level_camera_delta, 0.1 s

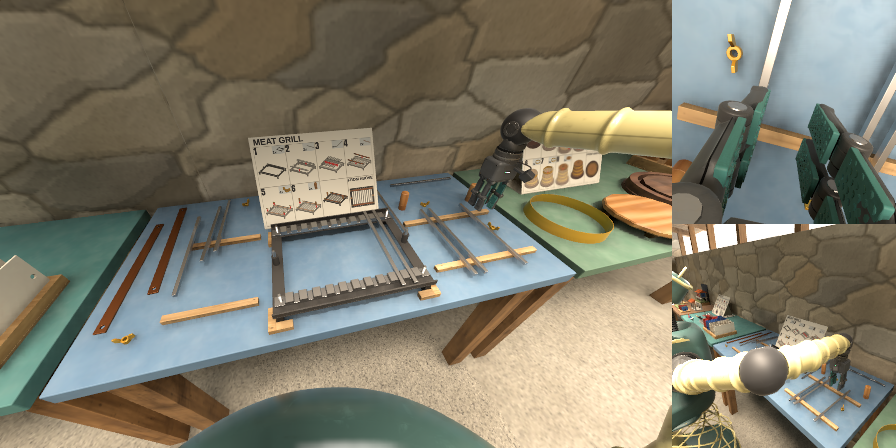R 473 416 597, -1 100 0, -97 -1 -23, 34. Base. Head -1 41. Camera 521, 0 65 76, 100 0 0

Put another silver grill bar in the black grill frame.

R519511504500500499500
